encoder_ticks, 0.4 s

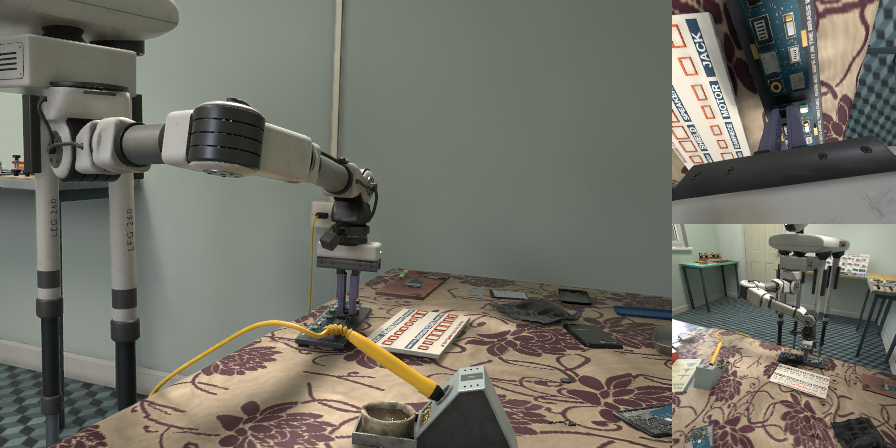R joints 10 95 -100 113 91 -79 -11, 558 320 41, -1 0 -100, -92 -39 1, 9. Torso joints 433. Base. Camera 1211 -631 332, -58 81 -12, 81 59 4
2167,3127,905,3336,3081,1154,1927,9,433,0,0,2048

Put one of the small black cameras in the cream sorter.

2180,3144,922,3301,3110,1142,1894,6,434,0,0,2048
